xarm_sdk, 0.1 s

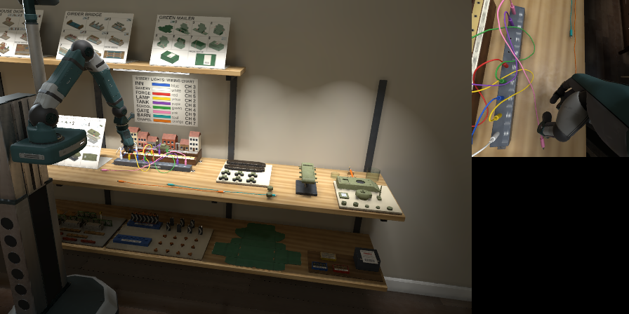R 218 422 145, -44 45 -78, 66 -43 -62, 12, tips 17 28 107, 17 66 108, 6 43 74. Base. Camera 1079 -1373 822, -12 93 -35, 99 15 4
arm.set_servo_cartesian([218.2, 422.1, 145.0, -141.6, -5.9, 52.0])
arm.set_gripper_position(104)
arm.move_thumb(17.4, 27.9, 106.5)
arm.move_index(17.3, 66.3, 108.0)
arm.move_middle(6.3, 43.1, 74.4)
base.move(0.0, 0.0, 0.0)

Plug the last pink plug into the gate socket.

arm.set_servo_cartesian([166.7, 421.6, 124.8, -146.8, 7.2, 44.8])
arm.move_thumb(18.1, 27.5, 107.3)
arm.move_index(17.0, 66.3, 108.0)
arm.move_middle(6.3, 43.1, 74.5)
base.move(0.3, 0.0, 0.0)
